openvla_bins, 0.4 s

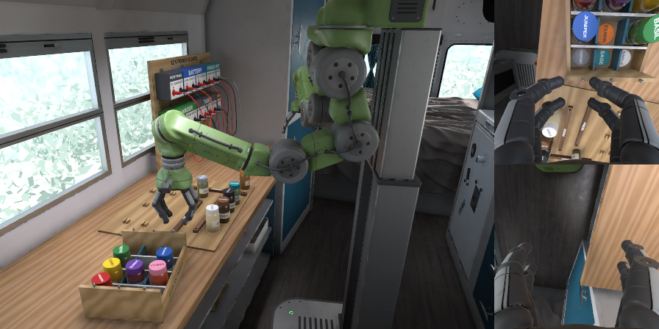R 250 -164 1691, 0 93 36, -99 -5 11, 126, tips 18 -74 147, 18 74 147, -18 74 147, -18 -74 147. L -194 143 978, -1 93 36, -100 -4 7, 36, tips 19 25 147, 18 -26 147, -18 -26 147, -18 26 147. Base. Camera 634, 0 -93 -37

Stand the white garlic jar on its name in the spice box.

128 128 128 128 128 128 255 128 128 128 128 128 128 128 128 128 128 128 128 164 108 188 128 128 128 71 128 128 128 128 128 128 128 128 128 128 128 128 128 128 128
